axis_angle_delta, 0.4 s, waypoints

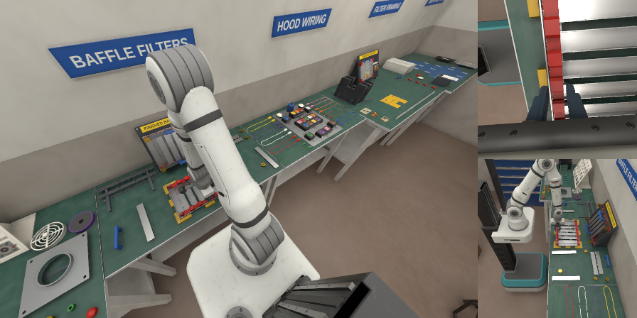R 373 36 50, 0 0 -100, 100 1 0, 25. Base. Camera -13 108 769, 53 -36 -77, -56 -83 0

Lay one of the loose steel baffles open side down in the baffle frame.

position: 0.1 -3.6 2.1; rotation: 0.01 -0.01 1.00 15.5; gripper: 4.0
